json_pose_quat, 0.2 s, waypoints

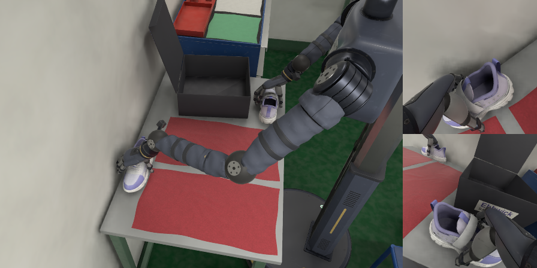R 316 -219 34, -7 30 -95, 97 24 0, 91, tips 15 -7 124, 21 97 127, 4 101 125, -12 102 122, -28 101 104. L 652 340 32, 0 0 -100, -97 -26 0, 96, tips 15 8 124, 21 -106 123, 4 -101 126, -12 -102 122, -28 -101 104. Base. Camera 105 925 1055, 29 -61 -74, -90 -43 0
{"right": {"position": [0.316, -0.219, 0.034], "rotation": [0.123, -0.610, -0.777, -0.097], "gripper": 0.091, "thumb": [0.015, -0.007, 0.124], "index": [0.021, 0.097, 0.127], "middle": [0.004, 0.101, 0.125], "ring": [-0.012, 0.102, 0.122], "little": [-0.028, 0.101, 0.104]}, "left": {"position": [0.652, 0.340, 0.032], "rotation": [0.002, -0.794, 0.608, -0.001], "gripper": 0.096, "thumb": [0.015, 0.008, 0.124], "index": [0.021, -0.106, 0.123], "middle": [0.004, -0.101, 0.126], "ring": [-0.012, -0.102, 0.122], "little": [-0.028, -0.101, 0.104]}, "base": [0.000, 0.000, 0.000]}

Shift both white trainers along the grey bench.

{"right": {"position": [0.317, -0.219, 0.034], "thumb": [0.015, -0.008, 0.124], "index": [0.021, 0.101, 0.125], "ring": [-0.013, 0.102, 0.122]}, "left": {"position": [0.654, 0.340, 0.032], "rotation": [0.001, -0.793, 0.609, 0.000], "gripper": 0.095, "index": [0.021, -0.102, 0.125], "middle": [0.004, -0.102, 0.125], "ring": [-0.013, -0.102, 0.122]}}
